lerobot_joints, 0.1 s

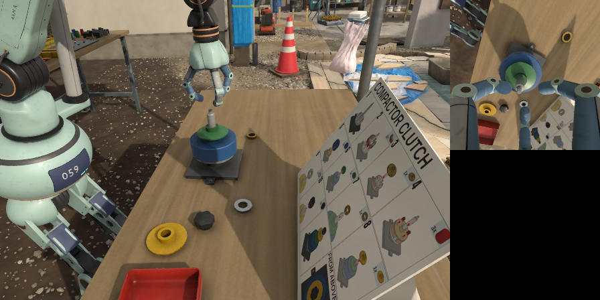R joints -15 21 86 -3 62 3, 499 130 188, 1 1 -100, 97 23 1, 47, tips 0 -32 133, 27 16 132, -28 16 133. Torso joints 216. Base. Camera 838 -500 480, -38 76 -52, 91 41 -6
{"j1.pos": -14.7, "j2.pos": 20.8, "j3.pos": 86.4, "j4.pos": -2.7, "j5.pos": 62.4, "j6.pos": 2.5, "grip.pos": 33, "thumb_x.pos": 0.0, "thumb_y.pos": -31.5, "thumb_z.pos": 132.6, "index_x.pos": 27.3, "index_y.pos": 15.7, "index_z.pos": 132.4, "middle_x.pos": -27.6, "middle_y.pos": 15.7, "middle_z.pos": 132.6, "t1.pos": 215.6, "forward.pos": 0.0, "left.pos": 0.0, "turn_left.pos": 0.0}

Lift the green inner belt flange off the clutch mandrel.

{"j1.pos": -13.3, "j2.pos": 22.2, "j3.pos": 90.0, "j4.pos": -3.0, "j5.pos": 57.7, "j6.pos": 2.0, "grip.pos": 33, "thumb_x.pos": 0.0, "thumb_y.pos": -31.4, "thumb_z.pos": 132.6, "index_x.pos": 27.2, "index_y.pos": 15.6, "index_z.pos": 132.5, "middle_x.pos": -28.0, "middle_y.pos": 15.4, "middle_z.pos": 132.5, "t1.pos": 215.5, "forward.pos": 0.0, "left.pos": 0.0, "turn_left.pos": 0.0}
